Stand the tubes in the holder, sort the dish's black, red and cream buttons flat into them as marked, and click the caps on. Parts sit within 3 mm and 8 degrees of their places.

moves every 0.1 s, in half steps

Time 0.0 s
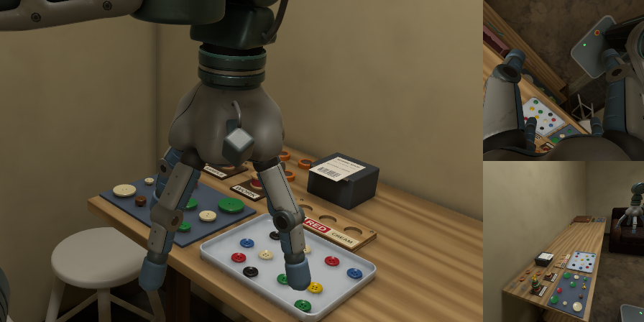C523 R499570368500600500424500564160t500407658i593500658m500593658r407500658e437514339

Rt500501500i499500500m500499500r501500500
Rt500512500i488500500m500488500r512500500
R500498500e495500489
R500496500t500511499i489500499m500489499r511500499e493500486
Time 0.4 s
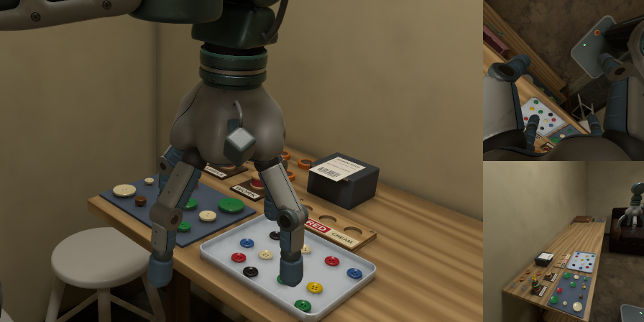C523 R499570368500600500424500565146t500418658i583500658m500583658r417500658e437514338

Rt500511499i490500499m500490499r510500499
Rt500511500i489500500m500489500r511500500
Rt500512500i488500500m500488500r512500500
Rt500513500i488500500m500488500r512500500
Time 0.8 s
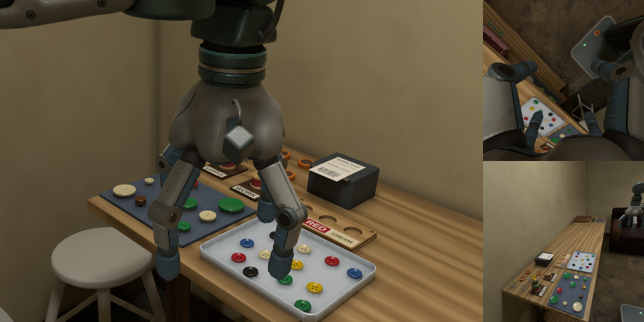C523 R499569368500600500424500565119t500432657i570500658m500570658r430500658e436513337

Rt500512500i488500500m500488500r512500500
Rt500512500i488500500m500488500r512500500
Rt500512500i488500500m500488500r512500500
Rt500512500i488500500m500488500r512500500
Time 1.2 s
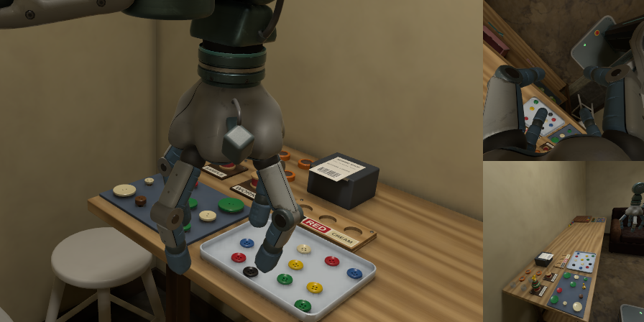C523 R499569368500600500424500565090t500447657i556500658m500556658r444500658e436513337

Rt500512500i488500500m500488500r512500500
Rt500512500i488500500m500488500r512500500
R500498500t500511500i488500500m500488500r512500500
R500488500t500505500i489500500m500489500r511500500e500488500
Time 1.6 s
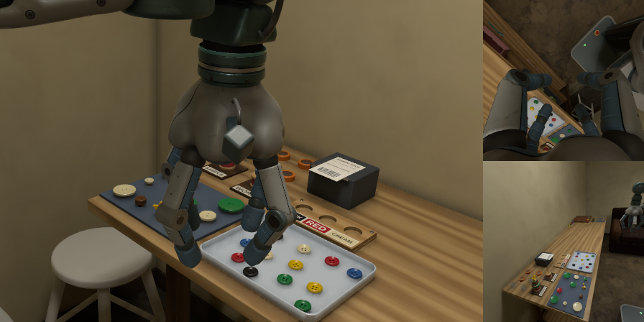C523 R499569368500600500424500565062t500462657i542500658m500542658r458500658e436513337

R500470500t500503500i494500500m500494500r506500500e500470500
R500456500i498500499m500498499r502500499e500456500
R500452500t500510497i488500496m500488496r512500496e500454500
R500458500t500503499i495500499m500495499r505500499e500460500
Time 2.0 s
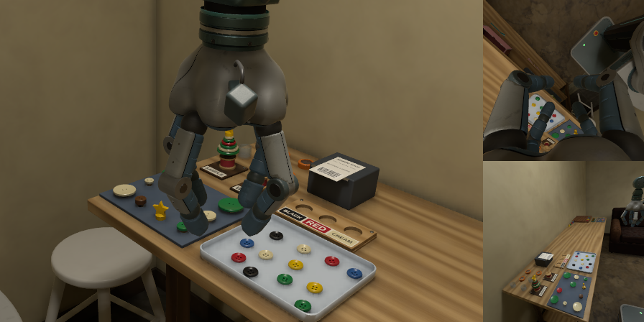C523 R499560368500600500424500565047t500468656i533500656m500533656r467500656e436506337

R500474500t500498501i500500501m500500501r500500501e500474500
Rt500495502
hold
hold
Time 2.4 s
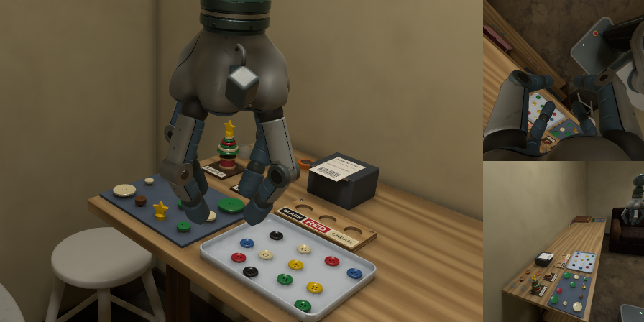C523 R499558368500600500424500565053t500464658i536500658m500536658r464500658e436502337

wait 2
R501500502
R504502509500498500500
R508506519
R513510530501496502500
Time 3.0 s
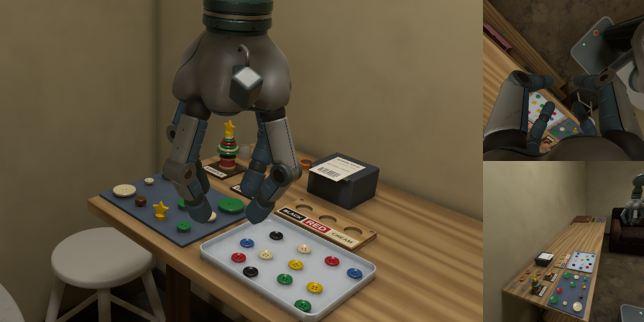C523 R500559369500600500423500564053t500464658i536500658m500536658r464500658e437502338

R516512542503494501500
R518516553503492501500e529500529
R519520564503492501500e530500538
R519522576502490503500e534500544
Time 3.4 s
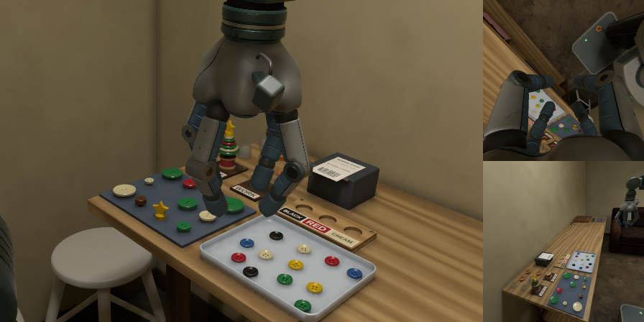C523 R504562380499600502420498560053t500464658i536500658m500536658r464500658e443502343

R518522584503488501500e538500549
R513526592503488501500e535500553
R509528600503488501500e533500560
R503530606501488502500e531498568
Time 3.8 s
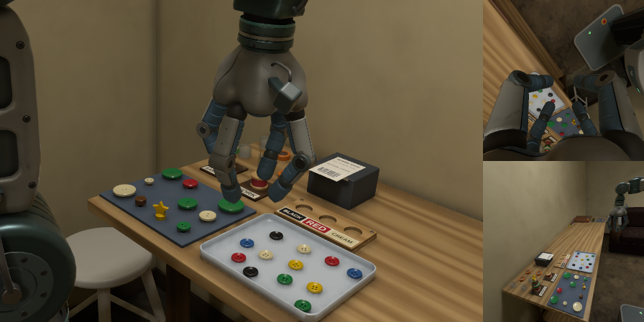C523 R507568399497600503415496553053t500464658i536500658m500536658r464500658e451502355

R495532611501486502500e524500573
R484532614502484499500e516500575
R477532614502484499500e506500578
R469532609502486499500e501500581
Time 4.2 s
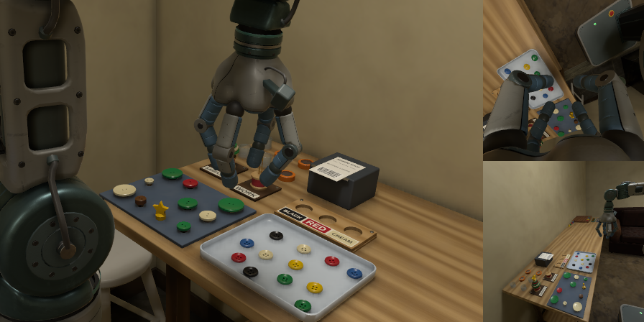C523 R504575423496600504410495543053t500464658i536500658m500536658r464500658e456502371

R463534606499486498500e494500578
R454532600499486498500e488500575
R449530594501486497500e480500571
R445530584499486496500e474500565
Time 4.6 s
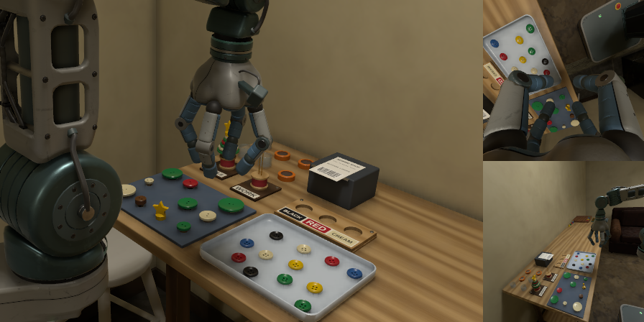C523 R495582444496600503406495534053t500464658i536500658m500536658r464500658e454502387

R444528575498486497500e472500559
R445524565498488497500e470500553
R449522553498490497500e470500546
R452518544499490496500e469500537
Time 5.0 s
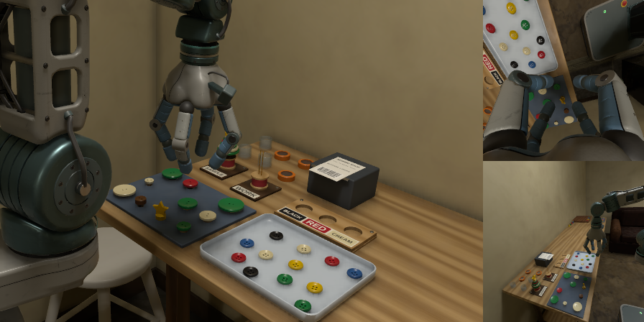C523 R484587458498600501403498525053t500464658i536500658m500536658r464500658e448502399

R459516536501492497500e474500529
R467512527499494498500e479500523
R476510518499496498500e483500518
R483506511e488500511
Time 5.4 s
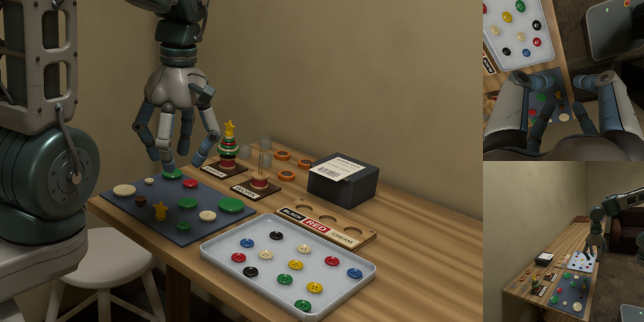C523 R477590464500600500402500521053t500464658i536500658m500536658r464500658e443502404

R492502506500498500500
hold
hold
B497500505
